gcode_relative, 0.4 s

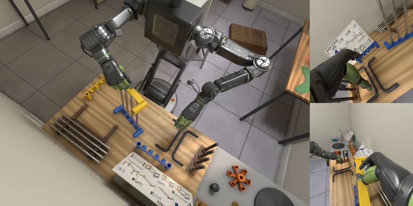R 531 86 448, -31 45 -84, 65 74 16, 6, tips 15 31 124, 16 62 125, 6 43 74, -10 40 66, -21 39 60. L 422 361 222, 12 0 -99, -98 17 -12, 96, tips 15 12 123, 21 -106 124, 4 -106 125, -13 -107 122, -28 -104 102. Base. Camera 833 334 1037, -43 -17 -89, -55 83 11

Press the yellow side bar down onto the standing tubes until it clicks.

T1 G91 G1 X3.6 Y-15.0 Z-0.3 A8.2 B14.0 C0.7 S6.6
